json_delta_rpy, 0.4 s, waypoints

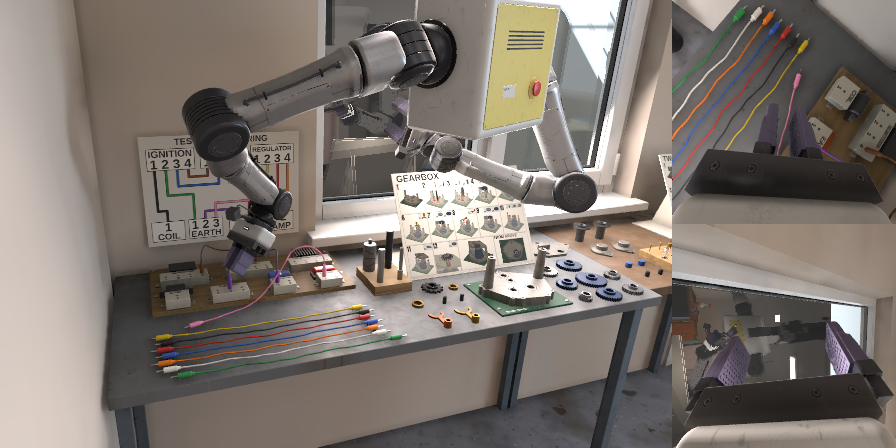R 283 -63 1185, 86 20 48, -52 38 76, 94. L 315 447 890, -3 65 -76, 100 4 0, 17. Base. Camera -616 1082 1411, 65 -67 -35, -71 -70 3

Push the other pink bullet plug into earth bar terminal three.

{"right": {"position": {"x": 0.0, "y": -0.1, "z": 0.1}}, "left": {"position": {"x": 11.9, "y": 35.6, "z": -47.0}, "rotation": {"roll": 16.0, "pitch": 0.4, "yaw": -13.3}}, "base": {"forward": 0.0, "left": -0.1, "turn_left": 0.0}}
